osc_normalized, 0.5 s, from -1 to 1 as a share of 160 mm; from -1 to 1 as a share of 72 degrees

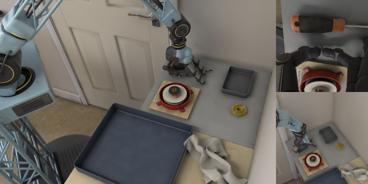R 722 -115 17, 0 -1 -100, 75 -66 1, 3, tips 0 -15 158, 30 106 171, 0 11 160, -30 108 170. Base. Camera 275 -908 936, 19 65 -74, 90 -42 -14

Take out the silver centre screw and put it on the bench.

[0.000, 0.000, 0.004, 0.000, 0.000, 0.000, 0.93, 0.000, -0.017, 0.010, 0.000, 0.000, 0.000, 0.000, 0.029, 0.015, 0.000, -0.030, 0.026, 0.000, 0.000, 0.000]
